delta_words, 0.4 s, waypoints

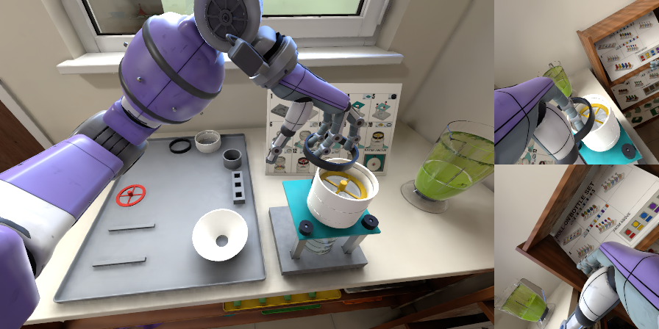R 355 406 -59, 21 0 98, 98 0 -21, 96, tips 15 -12 123, 21 106 124, 4 106 125, -13 107 122. L 110 204 243, 12 99 -12, -99 10 -12, 88, tips 16 25 117, 21 -47 121, 6 -108 124, -12 -50 117. Base. Head 24 43. Camera 500, 0 69 73, 100 0 0

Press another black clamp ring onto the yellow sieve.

R right 0t500500500i500500500m500500500r500500500 L right 33 down 20 near 29 cw 1 tipright 1 open 2t500500500i500503498m498494499r501503499
